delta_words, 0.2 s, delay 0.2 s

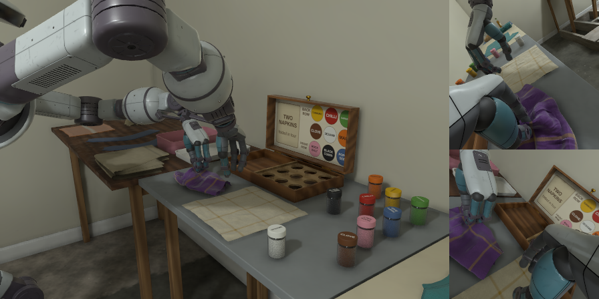R 8 390 1128, 0 100 0, 48 0 88, 38, tips 21 29 153, 30 87 155, 6 87 154. L -112 440 1306, 2 100 -2, -58 3 81, 0, tips 22 -51 152, 29 -70 154, 7 -65 153. Base. Camera 497, -1 28 96, 100 4 0

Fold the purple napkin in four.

R open 1t500500500i500499500m500499500 L left 9 up 11 near 8t502475489i500520492m500505498
